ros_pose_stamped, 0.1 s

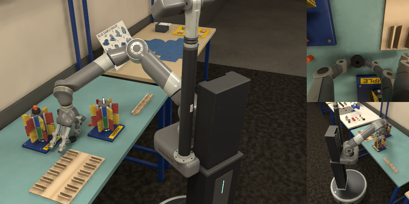R 480 452 24, 0 0 -100, -47 88 0, 37, tips 0 -32 176, 30 121 160, 0 28 178, -30 120 161. Base. Camera -800 831 986, 70 -49 -51, -58 -82 -1
pose: {position: {x: 0.4800, y: 0.4524, z: 0.0238}, orientation: {x: -0.242, y: 0.970, z: -0.001, w: 0.001}}
gripper: {position: 0.0370}
thumb: {thumb_x: 0.0000, thumb_y: -0.0324, thumb_z: 0.1762}
index: {index_x: 0.0303, index_y: 0.1214, index_z: 0.1600}
middle: {middle_x: 0.0000, middle_y: 0.0279, middle_z: 0.1783}
ring: {ring_x: -0.0303, ring_y: 0.1203, ring_z: 0.1609}
base: {forward: 0.0000, left: 0.0000, turn_left: 0.000}

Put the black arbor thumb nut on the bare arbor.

pose: {position: {x: 0.4800, y: 0.4525, z: 0.0234}, orientation: {x: -0.242, y: 0.970, z: -0.001, w: 0.001}}
gripper: {position: 0.0190}
thumb: {thumb_x: 0.0000, thumb_y: -0.0168, thumb_z: 0.1711}
index: {index_x: 0.0303, index_y: 0.1173, index_z: 0.1635}
middle: {middle_x: 0.0000, middle_y: 0.0041, middle_z: 0.1697}
ring: {ring_x: -0.0303, ring_y: 0.1172, ring_z: 0.1635}
